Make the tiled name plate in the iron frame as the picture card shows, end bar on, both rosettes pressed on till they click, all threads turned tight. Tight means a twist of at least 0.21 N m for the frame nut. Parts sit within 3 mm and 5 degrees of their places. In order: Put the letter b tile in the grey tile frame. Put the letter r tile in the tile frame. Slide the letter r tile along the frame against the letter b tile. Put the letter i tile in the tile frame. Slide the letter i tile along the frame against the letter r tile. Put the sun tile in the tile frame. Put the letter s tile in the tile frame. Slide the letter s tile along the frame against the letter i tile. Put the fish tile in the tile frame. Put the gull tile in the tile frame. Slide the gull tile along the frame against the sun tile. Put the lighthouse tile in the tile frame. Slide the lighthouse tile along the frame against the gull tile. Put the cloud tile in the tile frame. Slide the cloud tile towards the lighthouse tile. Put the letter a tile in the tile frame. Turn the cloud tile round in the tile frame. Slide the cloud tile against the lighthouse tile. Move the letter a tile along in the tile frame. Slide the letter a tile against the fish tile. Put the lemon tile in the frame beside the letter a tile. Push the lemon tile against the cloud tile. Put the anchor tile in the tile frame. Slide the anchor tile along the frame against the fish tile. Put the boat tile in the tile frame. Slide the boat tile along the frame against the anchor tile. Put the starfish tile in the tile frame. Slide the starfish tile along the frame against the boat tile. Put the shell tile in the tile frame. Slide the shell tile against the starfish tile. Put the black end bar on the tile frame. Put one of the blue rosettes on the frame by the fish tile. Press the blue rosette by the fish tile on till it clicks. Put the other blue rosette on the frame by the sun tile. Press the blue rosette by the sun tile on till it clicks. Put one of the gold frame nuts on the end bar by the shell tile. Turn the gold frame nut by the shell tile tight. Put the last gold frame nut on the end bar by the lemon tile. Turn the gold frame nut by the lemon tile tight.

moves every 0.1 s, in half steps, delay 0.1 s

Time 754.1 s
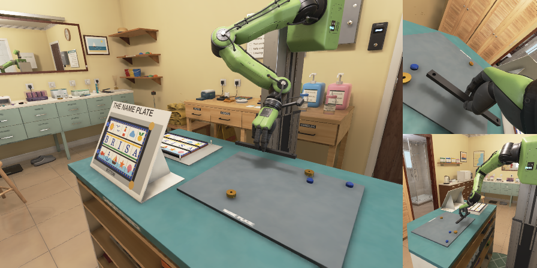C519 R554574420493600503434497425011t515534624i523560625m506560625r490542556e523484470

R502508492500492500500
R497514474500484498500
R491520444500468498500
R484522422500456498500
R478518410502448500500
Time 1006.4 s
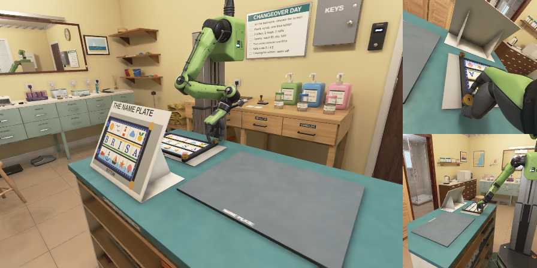C519 R514584472503600494413500451021t515522624i515572626m507543574r490540566e478529533

R510506500514388518500
R512506501514390526500
R512506501510390529500
R509508504502388525500
R504508507497386520500
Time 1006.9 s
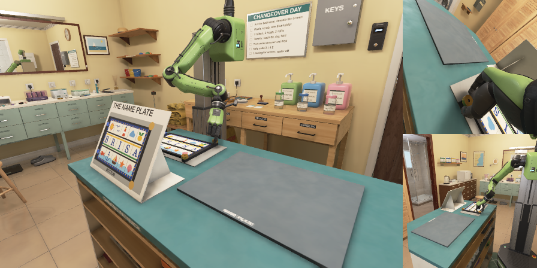C519 R515584472483599501494500400021t515522624i515572626m507543574r490540566e464517533

R502508509495390513500
R502506509496404507500
R501506506499426504500
R501504502500458502500
R502504500
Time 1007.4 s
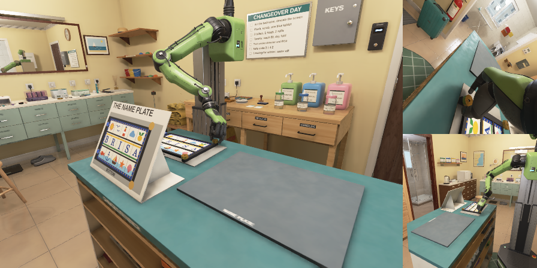C519 R515585473481596481570500428021t515522624i515572626m507543574r490540566e452498526

hold
hold
hold
hold
R501504494
R499504494
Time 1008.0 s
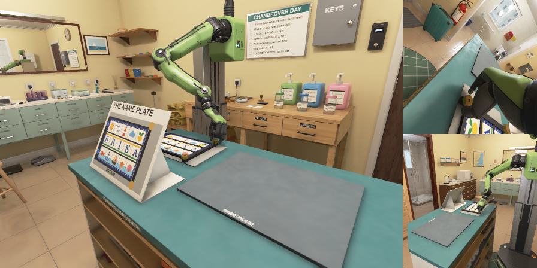C519 R515584473482596481571500430021t515522624i515572626m507543574r490540566e452496525

hold
hold
hold
Rt500507500i500491500
Rt499512500i500487500
Rt500512500i500491500
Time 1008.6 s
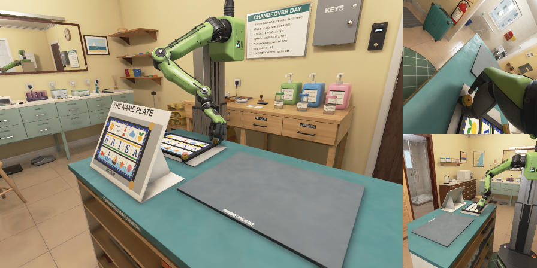C519 R515584472482596481571500430019t515523624i515571626m507543574r490540566e452496524

Rt500500499i500497499
Rt500504498i501493497r500500499
R503506497t501509497i502488496m500500497r500500497
Rt501513497i502486496
Rm500500497r500500497
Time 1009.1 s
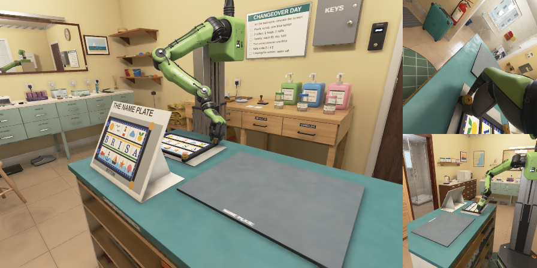C519 R515585472482596481571500430012t515527624i515563625m507543573r490540565e452496524

R502504499500512498500m500500497r500500497
R503504497500538498500m500500497
R503504495501570496500m500500497r500500497
R503504495504596491500
R501502494504608484500m500500497r500501497
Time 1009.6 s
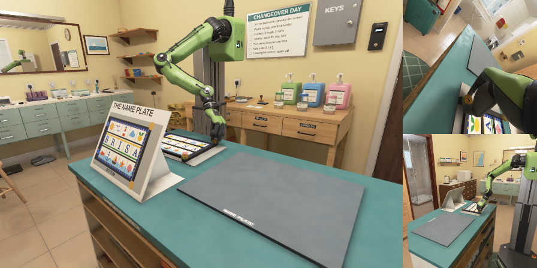C519 R515585472479597487551499414011t514527624i515563625m507544568r490540560e454503529

R499502496502612482500t503513496m500500497
R497504497497612477500
R496504501490610471500t504513496m500501497r500501498
R497502503486610474500
R499502504486612482500
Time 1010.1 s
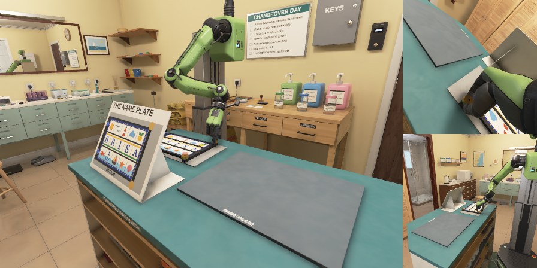C519 R514585472495600502457500410011t513528624i515563625m507544564r490542557e467520534

R501504502485614486500
R503504505478614489500
R505504505473606492500
R505504505471588491500
R505504505475560494500
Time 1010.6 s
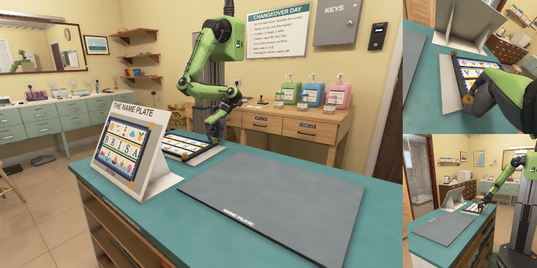C519 R514585473503599484401500486011t514528624i515564626m507545563r490542556e483531532

R505504503484530496500
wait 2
Rt503509498i502489497r500501500
Rt501503499i501496499
Rt500499500i500501500r500499500
Rt500498500i500502500r500499500
